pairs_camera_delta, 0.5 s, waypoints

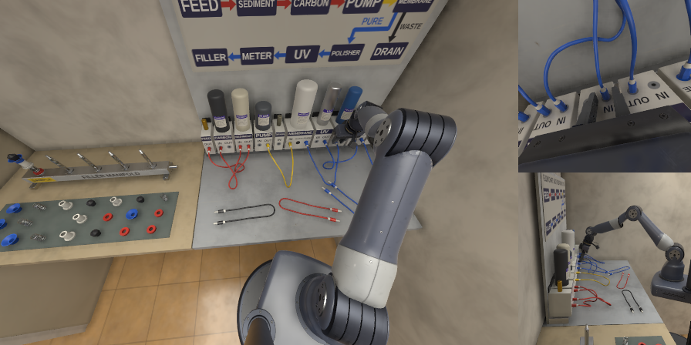R 377 -151 827, -4 26 97, -100 7 -6, 28. Base. Head 23 54. Camera 678, 0 -58 -81

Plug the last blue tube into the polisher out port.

position x=-10 y=+73 z=-96 rotation rx=+0.3 ry=-9.4 rz=-12.9 grip=+2 | base forward=+0 left=+0 turn_left=+0.0 | head pan=-0.2 tilt=-0.1
